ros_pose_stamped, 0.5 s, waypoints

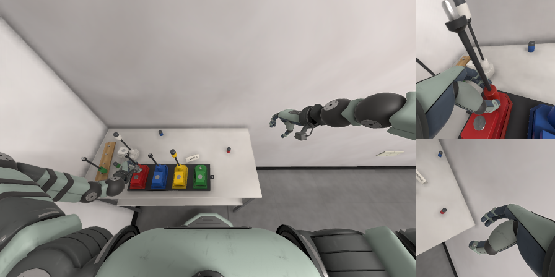R 450 -271 1131, 0 0 -100, 91 42 0, 43, tips 13 11 104, 20 67 106, 6 67 105, -8 34 55. L 405 365 875, 38 -32 -87, -65 -76 -1, 32, tips 13 -17 104, 20 -62 105, 5 -63 105, -8 -34 55. Base. Head 0 56. Camera 125 0 1556, 56 0 -83, 0 -100 0
right_pose: {position: {x: 0.4503, y: -0.2705, z: 1.1309}, orientation: {x: -0.540, y: -0.842, z: -0.002, w: 0.001}}
right_gripper: {position: 0.0434}
right_thumb: {thumb_x: 0.0129, thumb_y: 0.0110, thumb_z: 0.1043}
right_index: {index_x: 0.0200, index_y: 0.0672, index_z: 0.1056}
right_middle: {middle_x: 0.0056, middle_y: 0.0669, middle_z: 0.1051}
right_ring: {ring_x: -0.0081, ring_y: 0.0335, ring_z: 0.0555}
left_pose: {position: {x: 0.4049, y: 0.3652, z: 0.8753}, orientation: {x: 0.907, y: -0.334, z: 0.243, w: 0.087}}
left_gripper: {position: 0.0323}
left_thumb: {thumb_x: 0.0129, thumb_y: -0.0171, thumb_z: 0.1044}
left_index: {index_x: 0.0201, index_y: -0.0616, index_z: 0.1055}
left_middle: {middle_x: 0.0052, middle_y: -0.0625, middle_z: 0.1050}
left_ring: {ring_x: -0.0081, ring_y: -0.0340, ring_z: 0.0553}
base: {forward: 0.0000, left: 0.0000, turn_left: 0.000}
head: {pan: -0.002, tilt: 0.977}

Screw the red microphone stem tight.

right_pose: {position: {x: 0.4497, y: -0.2702, z: 1.1312}, orientation: {x: -0.537, y: -0.843, z: -0.002, w: 0.001}}
right_gripper: {position: 0.0437}
right_thumb: {thumb_x: 0.0131, thumb_y: 0.0109, thumb_z: 0.1042}
right_index: {index_x: 0.0201, index_y: 0.0674, index_z: 0.1056}
right_middle: {middle_x: 0.0055, middle_y: 0.0669, middle_z: 0.1051}
right_ring: {ring_x: -0.0081, ring_y: 0.0335, ring_z: 0.0556}
left_pose: {position: {x: 0.4047, y: 0.3644, z: 0.8753}, orientation: {x: 0.907, y: -0.335, z: 0.242, w: 0.087}}
left_gripper: {position: 0.0178}
left_thumb: {thumb_x: 0.0130, thumb_y: -0.0244, thumb_z: 0.1044}
left_index: {index_x: 0.0203, index_y: -0.0558, index_z: 0.1056}
left_middle: {middle_x: 0.0051, middle_y: -0.0534, middle_z: 0.1050}
left_ring: {ring_x: -0.0081, ring_y: -0.0342, ring_z: 0.0547}
base: {forward: 0.0000, left: -0.0001, turn_left: -0.001}
